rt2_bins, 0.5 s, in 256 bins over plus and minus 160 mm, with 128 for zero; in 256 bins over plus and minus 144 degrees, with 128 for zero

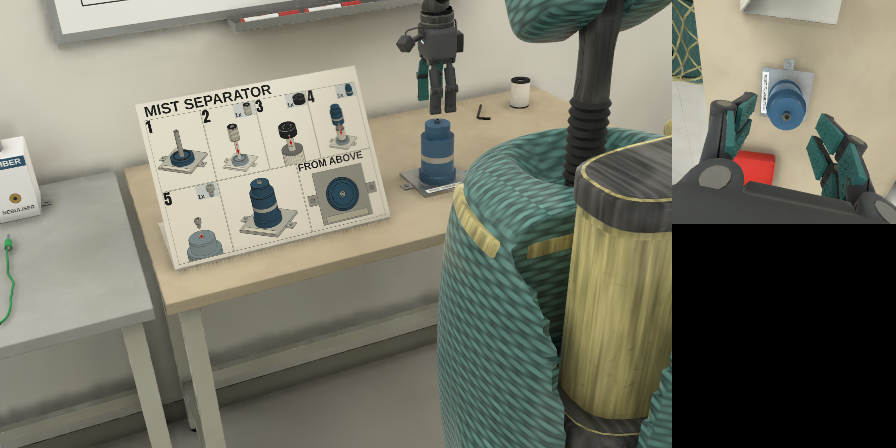R 672 -132 184, 0 0 -100, 99 -17 0, 72. Base. Camera -585 515 700, 83 -27 -49, -35 -94 -6

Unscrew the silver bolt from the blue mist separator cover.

0 128 128 128 128 128 127 91 128 128 128
